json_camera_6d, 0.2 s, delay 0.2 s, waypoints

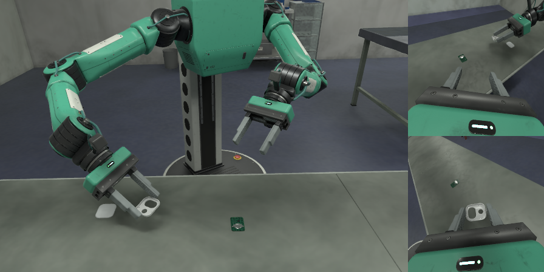R -126 143 644, 74 67 -1, -50 54 -68, 51. L 112 19 728, -52 81 -27, -75 -29 59, 66. Camera 483, -3 -88 -47
{"right": {"position": [-0.126, 0.143, 0.644], "rotation": [0.452, -0.503, -0.736, -0.499, 0.542, -0.677], "gripper": 0.051}, "left": {"position": [0.112, 0.019, 0.728], "rotation": [-0.402, -0.514, -0.757, -0.752, -0.286, 0.594], "gripper": 0.066}}

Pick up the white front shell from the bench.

{"right": {"position": [0.002, 0.095, 0.686], "rotation": [0.240, -0.305, -0.921, -0.536, 0.750, -0.388], "gripper": 0.041}, "left": {"position": [0.089, 0.061, 0.721], "rotation": [-0.407, -0.515, -0.754, -0.747, -0.288, 0.599], "gripper": 0.066}}
